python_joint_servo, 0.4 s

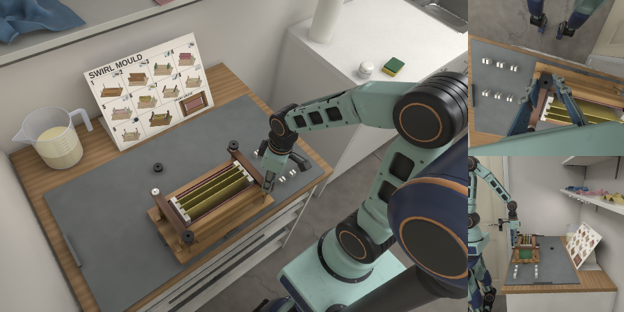R joints 0 3 2 139 0 38 151, 324 11 165, 0 0 -100, -52 86 0, 33. Torso joints 447. Base. Camera 0 470 1052, 42 -39 -82, -60 -80 8
arm.servo_j([0.003, 0.049, 0.037, 2.428, 0.003, 0.667, 2.631])
arm.gripper.move(0.033)
torso.move(0.447)
base.move(0.000, 0.000, 0.000)

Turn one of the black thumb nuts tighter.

arm.servo_j([-0.001, 0.046, 0.040, 2.433, -0.010, 0.663, 2.621])
arm.gripper.move(0.048)
